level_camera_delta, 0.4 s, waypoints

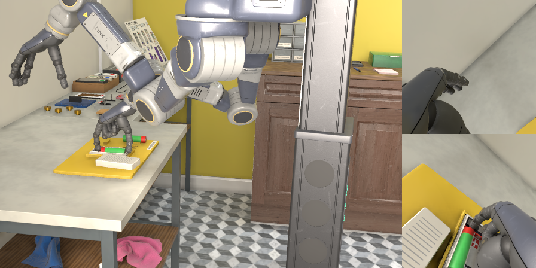R -236 455 1415, 0 100 0, -99 0 15, 50, tips 14 2 124, 15 90 125, 7 45 63, -10 43 56, -22 42 51. L -385 251 1296, 0 100 0, 96 0 -29, 96, tips 15 12 123, 21 -106 124, 4 -106 125, -13 -107 122, -28 -104 102. Base. Camera 489, 1 28 96, 100 -2 0

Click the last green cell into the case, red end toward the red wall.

R500494500500500500510t501493500i500507500m500499510r499499507l500498505 L500500500 B500500500
